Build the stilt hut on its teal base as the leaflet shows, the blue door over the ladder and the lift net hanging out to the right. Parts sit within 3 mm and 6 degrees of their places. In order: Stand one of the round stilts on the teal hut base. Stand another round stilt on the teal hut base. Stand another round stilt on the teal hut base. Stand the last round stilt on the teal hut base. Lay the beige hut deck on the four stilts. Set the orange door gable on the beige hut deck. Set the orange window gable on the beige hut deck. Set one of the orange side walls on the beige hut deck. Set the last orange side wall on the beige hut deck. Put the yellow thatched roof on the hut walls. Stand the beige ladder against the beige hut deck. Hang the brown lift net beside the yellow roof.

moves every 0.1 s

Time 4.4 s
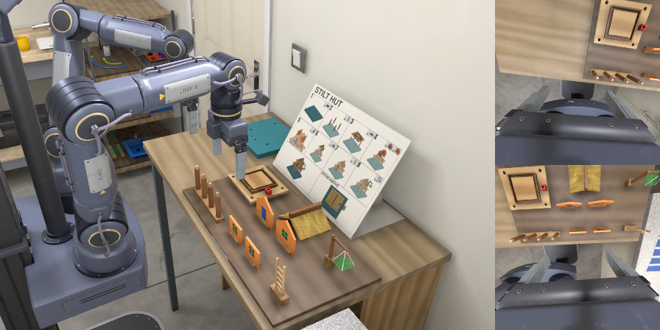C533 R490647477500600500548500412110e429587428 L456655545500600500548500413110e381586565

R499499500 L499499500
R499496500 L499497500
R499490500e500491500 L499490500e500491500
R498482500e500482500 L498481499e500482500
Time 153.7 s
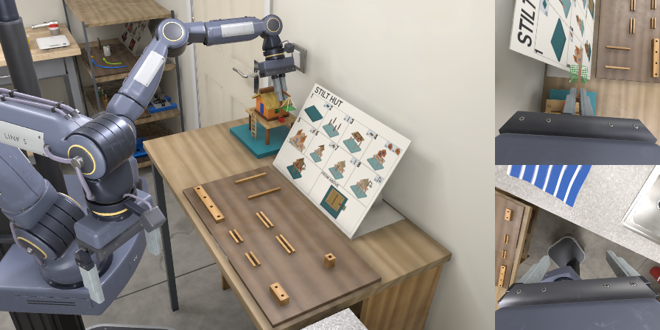C533 R453635379500600500445500417110e382574412 L531657594519591462411500455006e445605589

L505504538500499500500
L503509526
L501511514500500500500
L499507504
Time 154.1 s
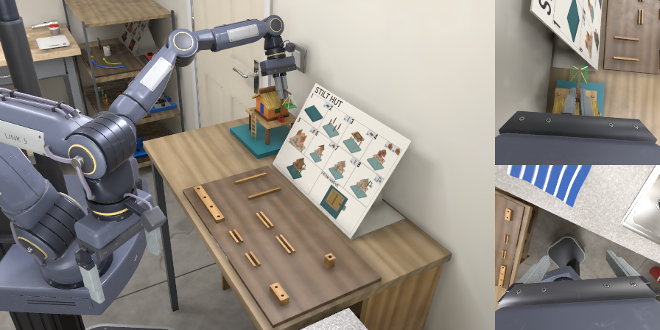C533 R453635379500600500445500417110e382574412 L532661603518591462411499455006e451613592

hold
hold
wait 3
L499499499
L499499498
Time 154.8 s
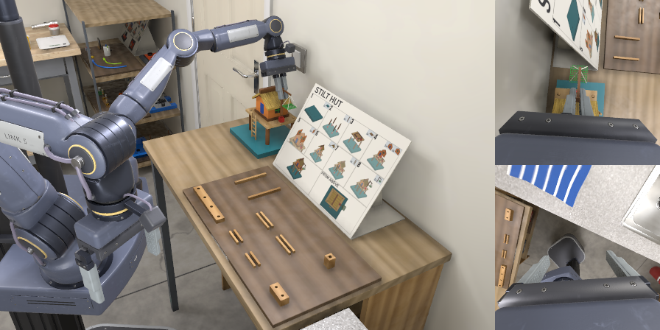C533 R453635379500600500445500417110e382574412 L532661603519591462411499455006e451613592

hold
hold
hold
L499502499500499499500
L499504499
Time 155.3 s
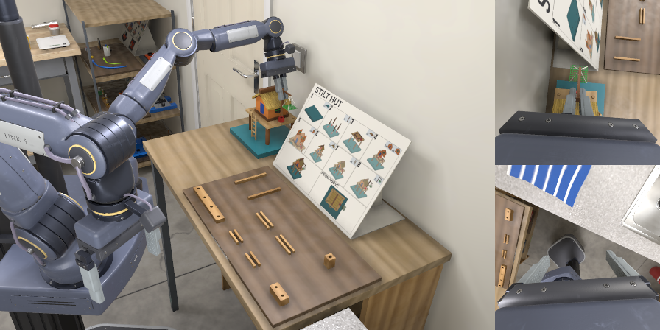C533 R453635379500600500445500417110e382574412 L532662603519590462411500454006e450613592

L499505499
L499505499500500499500
L499505499
L499505500
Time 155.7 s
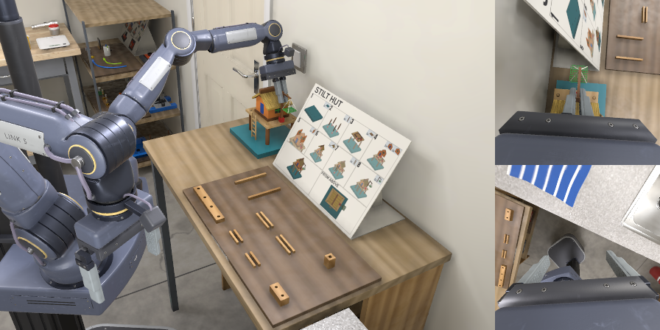C533 R453635379500600500445500417110e382574412 L532664603520590462411501454006e449613593

L499506500
L499507500
L499505500
L498503500
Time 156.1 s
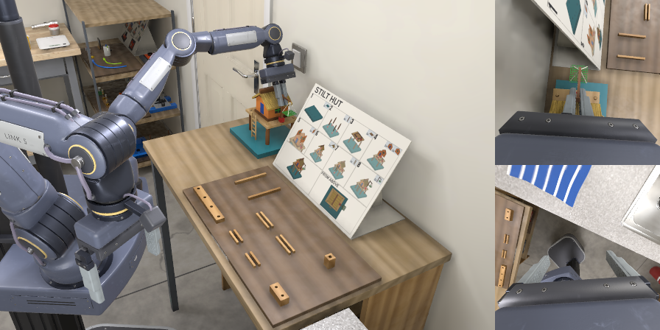C533 R453635379500600500445500417110e382574412 L532667603520590462411500454006e449613593

hold
L499500499
hold
hold
L499500499500500500516
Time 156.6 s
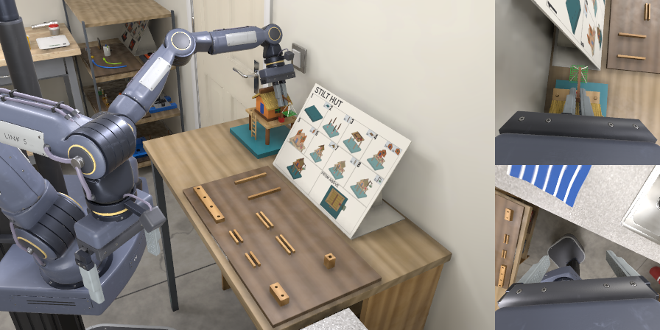C533 R453635379500600500445500417110e382574412 L532667603520590462411501454006e449613593

hold
hold
hold
hold
hold
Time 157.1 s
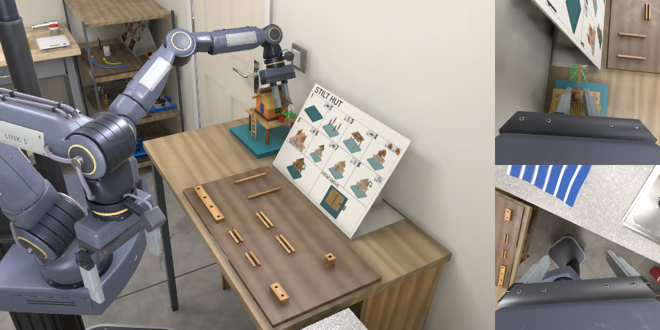C533 R453635379500600500445500417110e382574412 L532668603520590462411500454022e449613593

L499487500
L498475499500500500540
L496466497500500500540
L490463494500500500540
